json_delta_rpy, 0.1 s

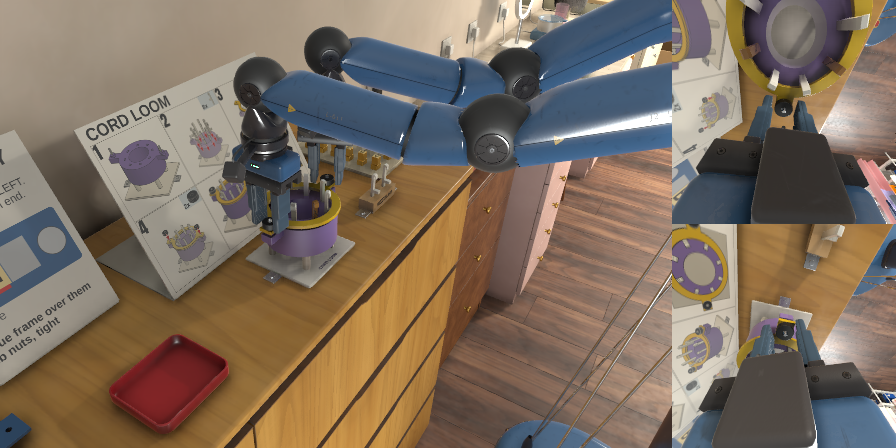R 680 4 1153, 0 0 -100, -100 -8 0, 33. L 734 160 1152, 0 0 -100, -94 35 0, 33. Camera 464 869 1676, 18 -80 -58, -97 -23 2

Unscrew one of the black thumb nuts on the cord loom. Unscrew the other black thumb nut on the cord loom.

{"right": {"grip": 0.15}, "left": {"grip": 0.15}}
